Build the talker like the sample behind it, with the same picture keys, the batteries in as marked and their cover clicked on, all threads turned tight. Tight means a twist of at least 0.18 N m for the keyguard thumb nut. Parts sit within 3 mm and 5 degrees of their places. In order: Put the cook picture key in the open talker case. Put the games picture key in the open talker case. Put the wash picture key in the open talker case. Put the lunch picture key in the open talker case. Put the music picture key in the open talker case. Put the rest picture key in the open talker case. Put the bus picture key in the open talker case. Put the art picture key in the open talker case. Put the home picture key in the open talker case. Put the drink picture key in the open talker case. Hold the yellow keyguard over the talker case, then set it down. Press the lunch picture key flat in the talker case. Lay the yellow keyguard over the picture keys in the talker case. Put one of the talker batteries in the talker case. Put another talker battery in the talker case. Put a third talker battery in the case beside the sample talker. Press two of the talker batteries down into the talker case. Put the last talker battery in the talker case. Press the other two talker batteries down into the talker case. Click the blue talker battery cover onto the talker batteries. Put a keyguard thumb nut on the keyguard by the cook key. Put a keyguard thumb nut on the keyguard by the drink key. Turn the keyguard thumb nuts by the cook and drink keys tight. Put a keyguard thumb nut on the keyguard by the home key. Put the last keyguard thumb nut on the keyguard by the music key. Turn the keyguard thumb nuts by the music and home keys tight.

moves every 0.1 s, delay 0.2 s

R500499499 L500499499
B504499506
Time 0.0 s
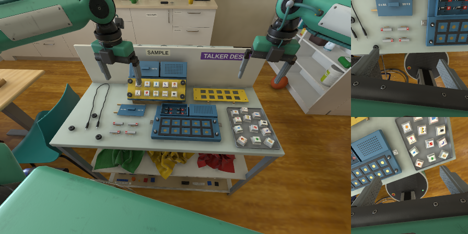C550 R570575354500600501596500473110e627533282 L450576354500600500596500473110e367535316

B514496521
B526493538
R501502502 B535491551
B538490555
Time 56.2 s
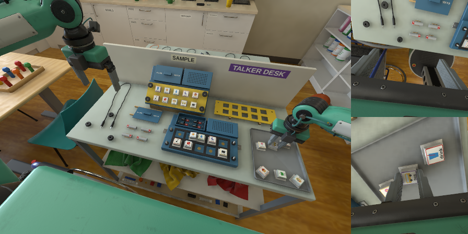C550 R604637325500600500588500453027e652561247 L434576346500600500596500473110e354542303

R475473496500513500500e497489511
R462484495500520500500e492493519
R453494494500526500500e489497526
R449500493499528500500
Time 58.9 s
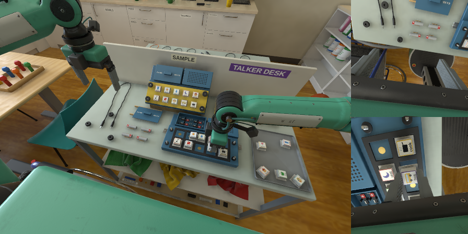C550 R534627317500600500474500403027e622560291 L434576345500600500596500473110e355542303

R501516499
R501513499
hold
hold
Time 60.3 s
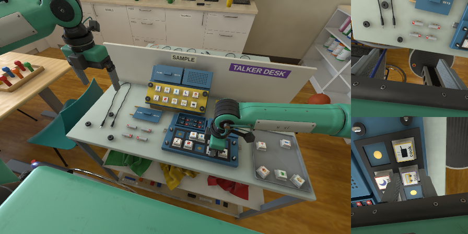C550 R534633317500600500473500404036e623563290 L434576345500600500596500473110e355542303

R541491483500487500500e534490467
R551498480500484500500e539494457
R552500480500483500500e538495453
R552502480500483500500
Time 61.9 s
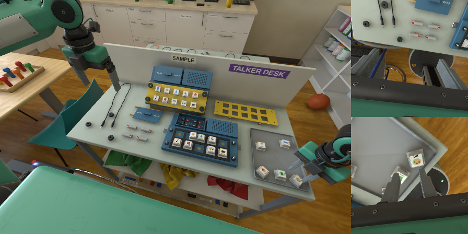C550 R608631289499600500552500415036e657559211 L434576346500600500596500473110e354542303

hold
hold
hold
hold
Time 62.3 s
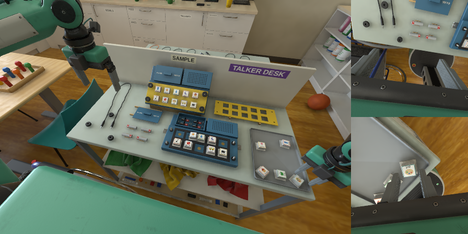C550 R611632288500600500554500416036e657559209 L434576346500600500596500473110e354542303

hold
R498499500
hold
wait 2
R500507498
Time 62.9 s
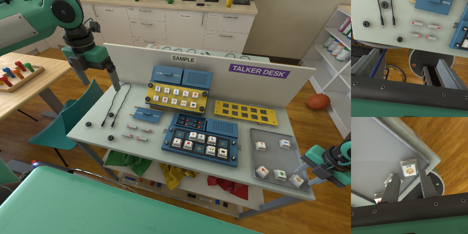C550 R610632288500600500554500416036e657559210 L434576346500600500596500473110e354542303

R499515498
R499517499
R500515500
R500509499
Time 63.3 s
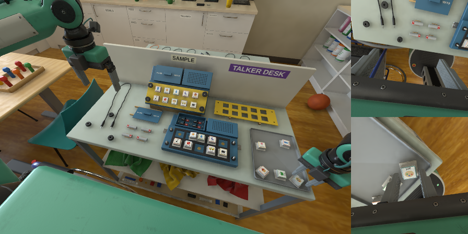C550 R610637288500600500554500416036e657560211 L434576346500600500596500473110e354542303

R499502499501500500484
hold
hold
hold
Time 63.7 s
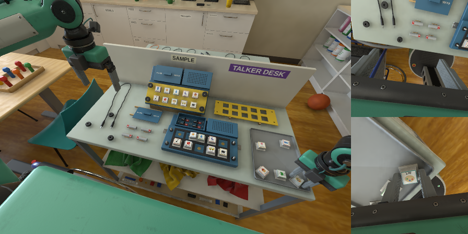C550 R610639288500600500554500416027e657560211 L434576346500600500596500473110e354542303

R500497499
R500485499
R497473500500501500504
R488470503500509500500
R478474507500518499500
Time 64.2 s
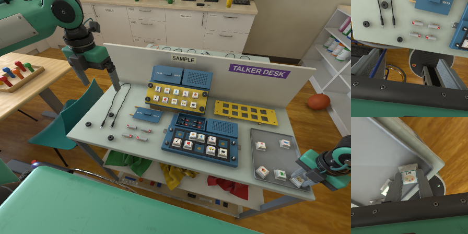C550 R610635288500600500554501416027e657559210 L434576346500600500596500473110e354542303

R465485512499527499500e499494539 Le501499501
R456494516499534500500e497495552
R451499517500538500500e493498558
R450500516500539500500e490502559
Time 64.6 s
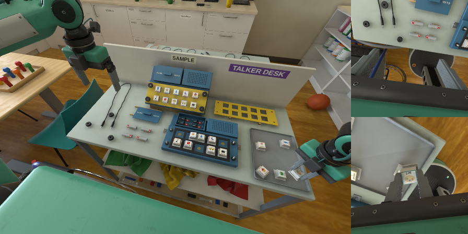C550 R599627293500600500526500404027e657557225 L434576346500600500596500473110e354542303

R451500516500539500500e486502558
R451500516500539500500e483501558
R451499517501539500500
R451499517501539500500
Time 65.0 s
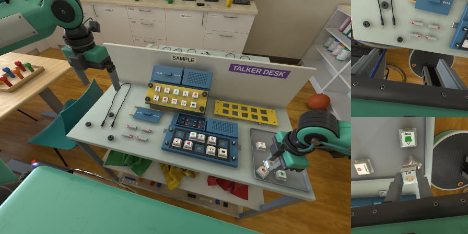C550 R578627300500600500471500404027e651557249 L434576346500600500596500473110e354542303

R452500516500539500500
R452500516500539500500
R452500516500539500500e464506548
R451500516501539500500e463503545
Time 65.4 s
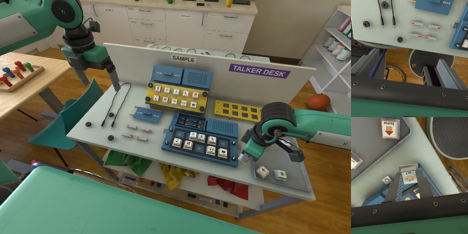C550 R557627308500600500424500435027e639560272 L434576346500600500596500473110e354542303

R451499516501539500500
R453499516500538500500
R458499514500534500500
R465500512500528500500
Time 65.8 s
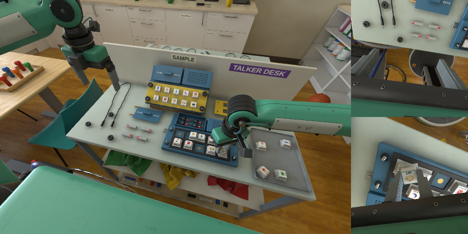C550 R536626315500600500401500487027e623561290 L434576345500600500596500473110e355541303

R476499508501520500500
R486500504501512500500
R494500501500506500500
hold
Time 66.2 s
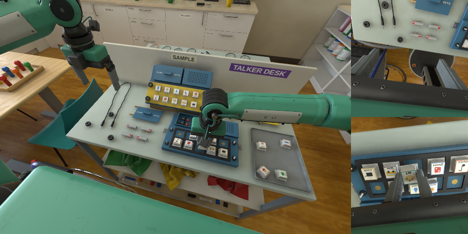C550 R523626320500600500403500523027e612563298 L434576345500600500596500473110e355541303

hold
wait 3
R502499499
hold
hold
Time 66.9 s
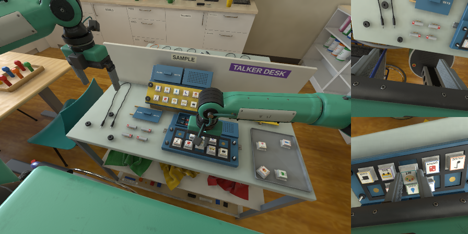C550 R522626320500600500404500526027e612563298 L434576345500600500596500473110e355541303

hold
R500508498501501500500
R500515497
R500517497500501500500
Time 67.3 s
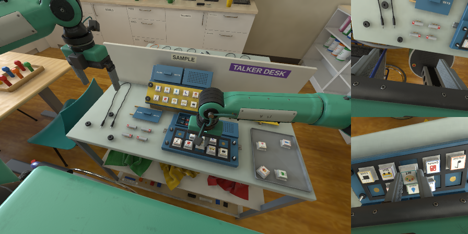C550 R522627320500600500404500526027e612564298 L434576345500600500596500473110e355541303

R501512498
R501507499
hold
hold
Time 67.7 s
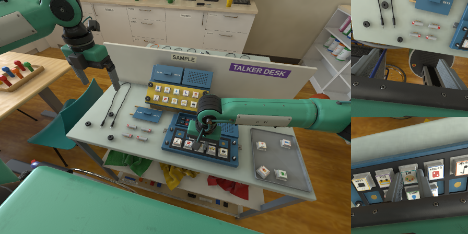C550 R522632320501600500404500528027e611567298 L434576345500600500596500473110e355541303

hold
R501501498500500501510
R501501498500500501509
hold
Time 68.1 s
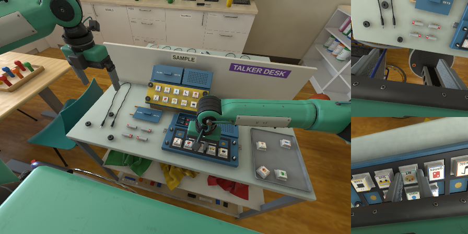C550 R522633320500600501404500528033e612567298 L434576346500600500596500473110e355542303

hold
R502492498
R505480497500499500500
R516477494500494500500
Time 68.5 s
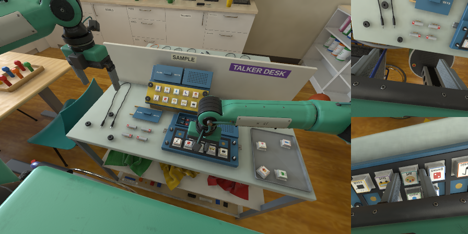C550 R522632320500600500404500528036e612567298 L434576345500600500596500473110e355541303

R531486488500487500500
R542495483500483500500
R546500481500481500500e538494467
R547501481500480500500e538493463
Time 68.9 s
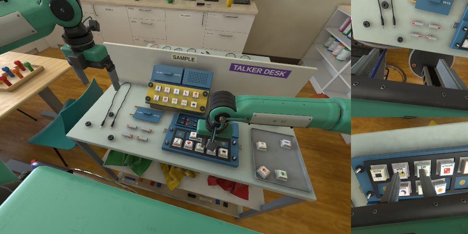C550 R534626315500600501401500512036e623563290 L434576345500600500596500473110e355541303

R547501481500480500500e538494459
R547502481500481500500
R547501482500481500500
R547501481500480500500
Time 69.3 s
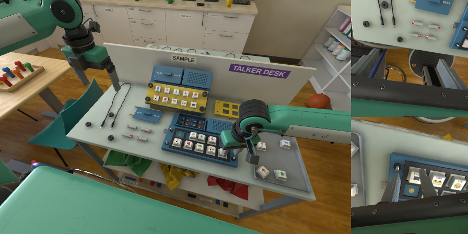C550 R553627308500600501401500483036e639561273 L434576346500600500596500473110e355542303

R547502481500480500500
R544504482500482500500e523496450
R538506485500484500500
R528506489500487500500
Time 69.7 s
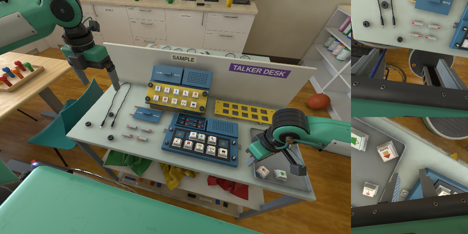C550 R573629300500600501410500456036e651560250 L434576346500600500596500473110e354542303

R519506492499492499500
R510503496500496499500
R504501498
R500500499500499500500
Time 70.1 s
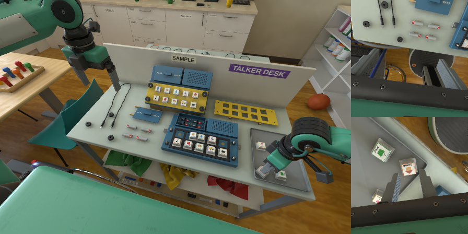C550 R582632297500600500417500444036e654561240 L434576346500600500596500473110e354542303

hold
hold
R500507500
R499514500
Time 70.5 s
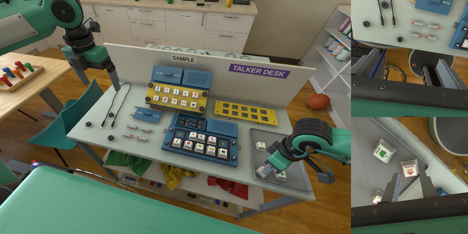C550 R582632297500600500417500444036e654561240 L434576346500600500596500473110e354542303

R499517499
R500515499
R500509499
R500503499500500500484
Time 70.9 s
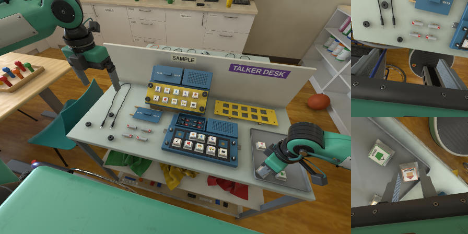C550 R582638297500600500417500444036e654563241 L434576346500600500596500473110e354542303

hold
hold
hold
R499496499
R499484499500500500504
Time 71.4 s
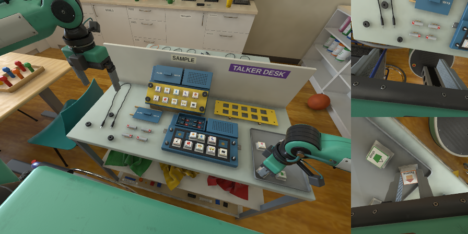C550 R582639297500600500417500444027e653564241 L434576346500600500596500473110e354542303

R497472501500501500500
R488470510500509500500e495487517 Le501499501
R476475520500518500500e487489537
R466486529500525499500e481494551
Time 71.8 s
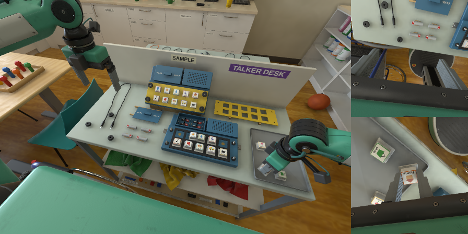C550 R579630299500600500414500448027e653560244 L434576346500600500596500473110e354542303

R459496534500530500500
R457500535500532500500
R458500534500531500500
R462500531501528500500
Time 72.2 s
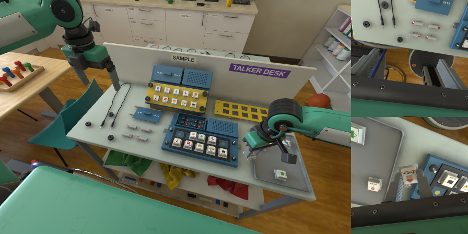C550 R563627312500600499401500487027e643559266 L434576346500600500596500473110e355541303

R468500526501524500500
R477500518501517500500
R486500511501511500500
R494500504
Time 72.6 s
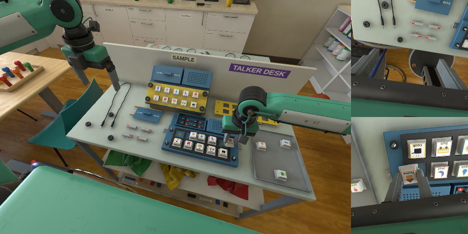C550 R550627324500600500402500522027e632561281 L434576345500600500596500473110e355541302

hold
R501499499500500500500
hold
R501500499
R501507499
